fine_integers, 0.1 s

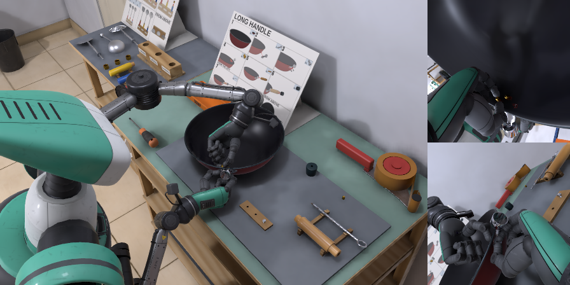R 500 126 85, 53 85 -3, 85 -53 -3, 0, tips 18 36 106, 19 55 109, 6 44 67, -10 42 60, -22 40 55. L 496 130 91, -51 -77 -37, 47 -62 64, 3, tips 17 -34 106, 18 -59 107, 6 -45 62, -11 -42 56, -22 -42 51. Base. Camera 298 -659 952, 17 71 -68, 95 -30 -8
49981,12643,8544,-16462,-8776,-15649,0,1794,3632,10596,1857,5484,10881,600,4381,6707,-1011,4185,6042,-2174,4010,5484,49599,12978,9114,20551,2368,-9006,317,1726,-3373,10594,1824,-5911,10734,625,-4468,6240,-1055,-4232,5596,-2196,-4166,5107,0,0,0

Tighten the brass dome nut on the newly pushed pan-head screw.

49984,12691,8575,-16465,-8787,-15646,0,1837,3909,10452,1941,5144,10660,594,4385,6768,-1017,4190,6047,-2091,4027,5406,49542,13007,9097,20550,2366,-9002,0,1726,-3873,10694,1824,-5510,10834,625,-4368,7440,-955,-4032,6596,-2096,-3866,6007,5,4,4
